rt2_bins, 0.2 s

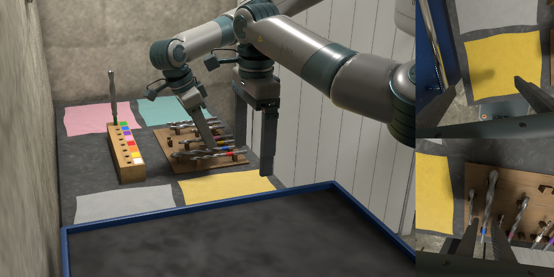R 606 -18 856, -37 -9 -92, 25 -97 -1, 27. L 531 263 954, 0 0 -100, 25 -97 0, 128. Camera 656 1120 1378, -4 -91 -41, -100 4 -1

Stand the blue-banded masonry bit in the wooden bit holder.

0 128 128 120 128 130 130 201 128 128 128 128 128 128 0
